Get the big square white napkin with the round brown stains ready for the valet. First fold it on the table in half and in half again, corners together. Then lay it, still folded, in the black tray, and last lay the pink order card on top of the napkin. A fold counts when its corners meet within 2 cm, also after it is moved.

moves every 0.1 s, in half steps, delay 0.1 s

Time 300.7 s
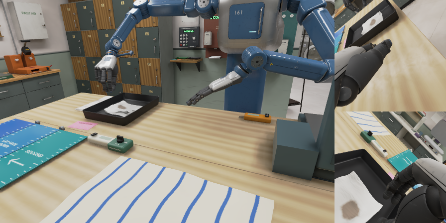C521 R418570540495599484485484402041t522535676i534598679m509598678r486557594l469555585e462456662 L561586480500600500593500463042t579353605i538296637m507282645r475294638l444326620e695544471

R511502518496504499500e508504518
R514500521494504500500e506502514
R514498523494504500500
R514498523494504500500
R514498523496504502500
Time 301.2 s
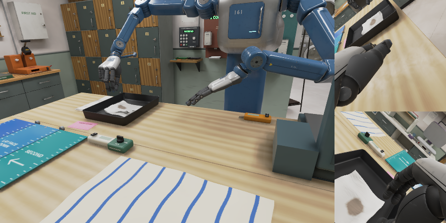C521 R420571544494598480482479404041t522535676i534598679m509598678r486557594l469555585e465453667 L560586480500600500593500463042t579353605i538296637m507282645r475294638l444326620e695544471

R512500522496504502500
R512502522494502500500
R511500521494502500500
R511500524494504500500
R512502522496504502500
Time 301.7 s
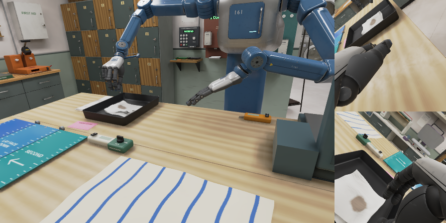C521 R423571550492597475479474406041t522535676i534598679m509598678r486557594l469555585e468455674 L560586480500600500593500463042t579353605i538296637m507282645r475294638l444326620e695544471

R514500521496504502500
R512500519494504500500
R512500519494504500500
R514500518494502500500
R512500519496502502500
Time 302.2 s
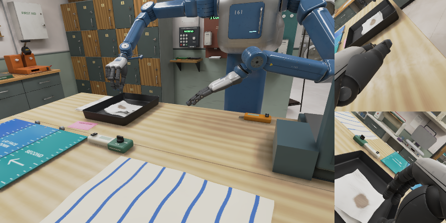C521 R426572554490595471476469408041t522535676i534598679m509598678r486557594l469555585e474460682 L560586480500600500593500463042t579353605i538296637m507282645r475294638l444326620e695544471

R512500519496504502500
R511498521496504502500
R514500521494504500500
R517500526492504500500
R522502536490506502500
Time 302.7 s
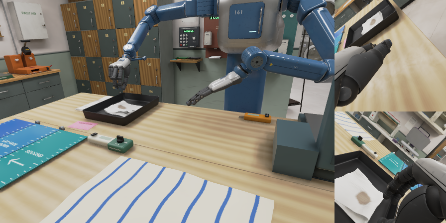C521 R428573559488594467473465410041t522535676i534598679m509598678r486557594l469555585e480466690 L560586480500600500593500463042t579353605i538296637m507282645r475294638l444326620e695544471

R523502543487508502500
R526502543487508502500
R525504541487508502500
R523504540489508501500
R518502527492504500500
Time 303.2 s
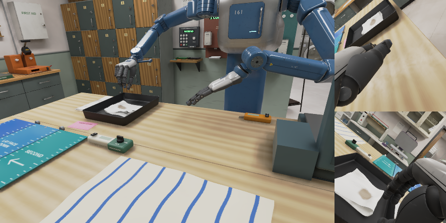C521 R434574569483589459468455417041t522535676i534598679m509598678r486557594l469555585e498481704 L560586480500600500593500463042t579353605i538296637m507282645r475294638l444326620e695544471

hold
R503498503500500500500
hold
hold
R498496490506502500500
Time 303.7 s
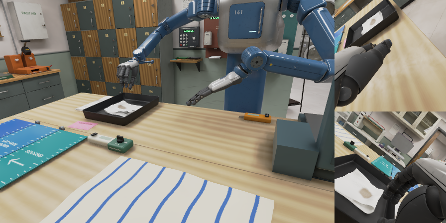C521 R435575572482588457467453418041t522535676i534598679m509598678r486557594l469555585e505486708 L560586480500600500593500463042t579353605i538296637m507282645r475294638l444326620e695544471

R492498471511506499500
R490498461514506499500
R491498468513506498500 L501500499
R497498476511504499500
R498498482508504500500
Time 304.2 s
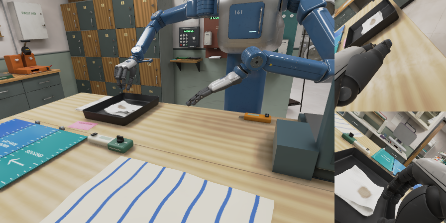C521 R432575565482592466462461416041t522535676i534598679m509598678r486557594l469555585e491473700 L560586480500600500593500463042t579353605i538296637m507282645r475294638l444326620e695544471

R496496480507504501500
R496498480507504501500
R495498479510504501500
R495498479510504501500e455456446 Le494502500
R496500480508502500500e461462448
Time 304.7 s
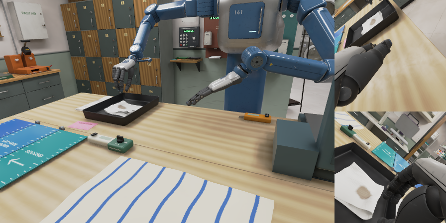C521 R430575560481595474459468415041t522535676i534598679m509598678r486557594l469555585e480463690 L560586480500600500593500463042t579353605i538296637m507282645r475294638l444326620e695544471

R498500487506502500500e471474460
R498496493504502501500e480482471
R498494496e483484474
R501496496503502500500e483484474
R502500491e482484473
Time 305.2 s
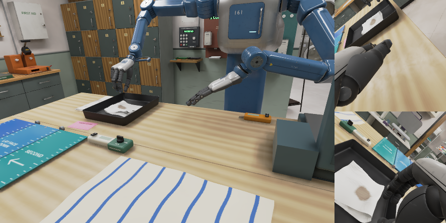C521 R429576557481596478458472414041t522535676i534598679m509598678r486557594l469555585e473455681 L560586480500600500593500463042t579353605i538296637m507282645r475294638l444326620e695544471

R502498491503500500500e483488471
R500498494504502501500e483482471
R497496497504502501500e485480472
R498496496e485482472
R501498493503500500500e486490474
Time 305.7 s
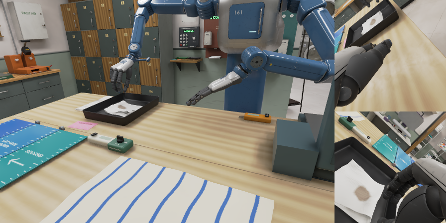C521 R428576556481596481456475414041t522535676i534598679m509598678r486557594l469555585e469450675 L560586480500600500593500463042t579353605i538296637m507282645r475294638l444326620e695544471

R504498490503502500500e484490470
R502498491503502500500e484488467
R498498496503502500500e486484468
R496496499503502500500e489486474
R497496497503502500500e489484474
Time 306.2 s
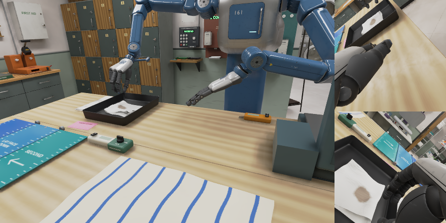C521 R428576554482597484455477414041t522535676i534598679m509598678r486557594l469555585e466445668 L560586480500600500593500463042t579353605i538296637m507282645r475294638l444326620e695544471

R501496493e487486469
R504500490503500500500e486488465
R501498490e487488467
R498496496503502500500e490484469
R497494497503502500500e492482471
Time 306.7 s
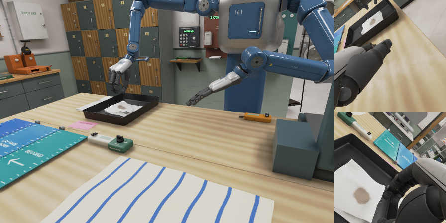C521 R427577552482597487454480414041t522535676i534598679m509598678r486557594l469555585e463440660 L560586480500600500593500463042t579353605i538296637m507282645r475294638l444326620e695544471

R500496497503502500500e490484467
R501496493e488486460
R505500488503500500500e488490460
R501500490504502501500e489484455
R494496489507502501500e488470435
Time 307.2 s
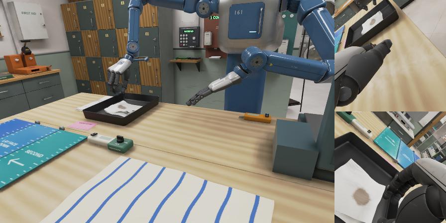C521 R427577549482598490453483414041t522535676i534598679m509598678r486557594l469555585e461435651 L560586480500600500593500463042t579353605i538296637m507282645r475294638l444326620e695544471

R498496482506502500500e488464418
R498498479507502498500e490464413
R498498482508504500500e494468411
R498498482507504501500e497468408
R499498483506504500500e500470405
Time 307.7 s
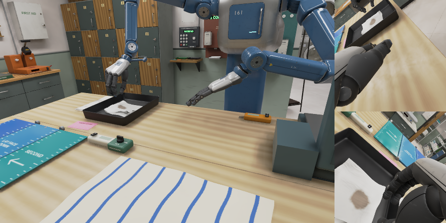C521 R425577545483598497450489414041t522535676i534598679m509598678r486557594l469555585e458426631 L560586480500600500593500463042t579353605i538296637m507282645r475294638l444326620e695544471

R496498483507502498500e504472404
R496498480508502500500e509474400
R495498476510504501500e517472375
R493498469511506499500e530470349
R496498472508504500500e527480378
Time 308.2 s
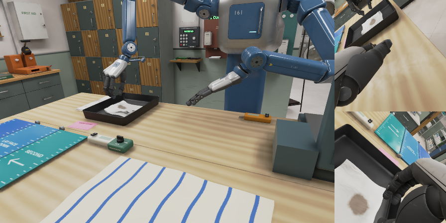C521 R423578540484599505447496415041t522535676i534598679m509598678r486557594l469555585e460417605 L560586480500600500593500463042t579353605i538296637m507282645r475294638l444326620e695544471

Re514496440
R500494503501500501500
hold
hold
R503498500t499497501i499504501m500497499
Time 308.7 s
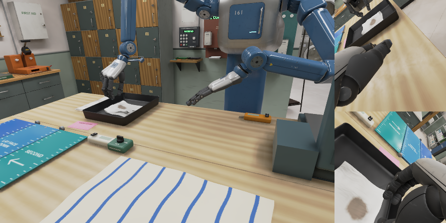C521 R422578538485599508446499416041t522535676i534598679m509598678r486557594l469555585e463414590 L560586480500600500593500463042t579353605i538296637m507282645r475294638l444326620e695544471

R504498498t499485503i497518503m499483488
Rt500469503i496531502m498470465
Rt501462499i491537498m500469441
Rt501466496i495530496m499484450
Rt500479496i497519496m502496469
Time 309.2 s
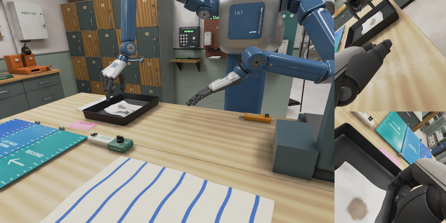C521 R422578537485598508446499416079t521499678i527636680m507562626r486557594l469555585e463414590 L560586480500600500593500463042t579353605i538296637m507282645r475294638l444326620e695544471

Ri496508497
Rm501500494
hold
hold
hold
hold
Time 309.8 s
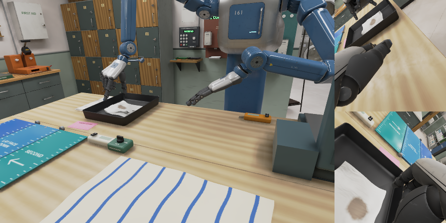C521 R422578537485598508446499416097t521484675i522643678m509562605r486557594l469555585e463414590 L560586480500600500593500463042t579353605i538296637m507282645r475294638l444326620e695544471

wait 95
Rt500505502i499501500
Rt500509501i499497500
Rt500511501i499494500
Rt500512501i500491500
Ri500491500
Ri500490500
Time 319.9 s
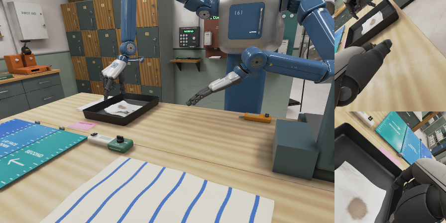C521 R422578537485598508446499416081t521497678i521636678m509562605r486557594l469555585e463414590 L560586480500600500593500463042t579353605i538296637m507282645r475294638l444326620e695544471

Rt500501498i500490500
Rt500505499i500490500
Rt500508500i500495500
Rt500510500i500495500
Rt500510500i500496500
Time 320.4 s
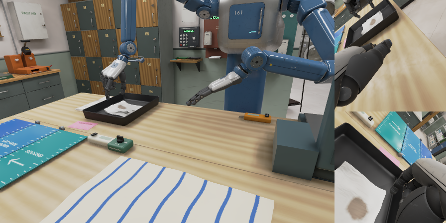C521 R422578537485598508446499416065t521506677i521621678m509562605r486557594l469555585e463414590 L560586480500600500593500463042t579353605i538296637m507282645r475294638l444326620e695544471

Rt500502500i500496500r500500499l501500499
Ri500499500r500501500l501500500
Rt500501500r500500501
Rt500502500i500497500r500500501
Rt500508500i500492500m500500497r500500497l500500497
Rt500501500i500501500m500500501r500500499l500500499
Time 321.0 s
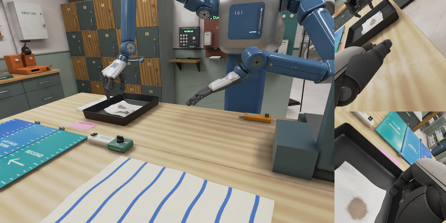C521 R422578537485598508446499416054t521514677i521616678m509562605r486557594l470555585e463414590 L560586480500600500593500463042t579353605i538296637m507282645r475294638l444326620e695544471

Rt500501500i500503500m500500501r500500501
Rr500500502l500500502
Ri500501500l500500501
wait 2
R503504500
R503514500
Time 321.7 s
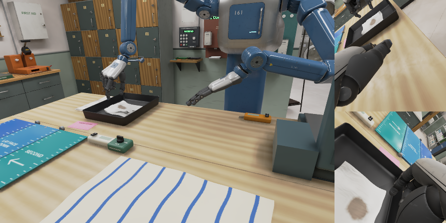C521 R422578537485598508446499416052t522516677i521617678m509562605r486557594l470555585e463414590 L560586480500600500593500463042t579353605i538296637m507282645r475294638l444326620e695544471

R501522501
R501522501
R503522500
R503520500
R501514501
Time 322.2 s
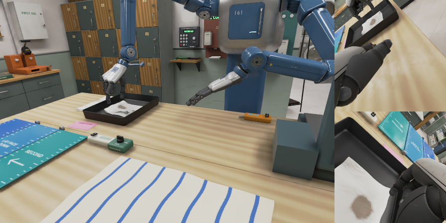C521 R422585537485598508446499416052t522516677i521617678m509562605r486557594l470555585e461419588 L560586480500600500593500463042t579353605i538296637m507282645r475294638l444326620e695544471

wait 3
R504496501
hold
R503496500
R503496500
hold
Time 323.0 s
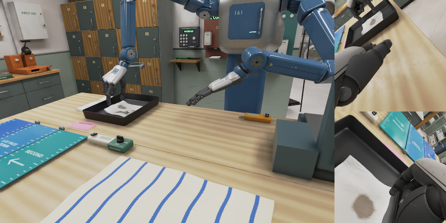C521 R422586537485598508446499416052t522516677i521617678m509562605r486557594l470555585e461421588 L560586480500600500593500463042t579353605i538296637m507282645r475294638l444326620e695544471

R504496501
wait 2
R501504501
R501510501499500501500
R500510503
R499508504
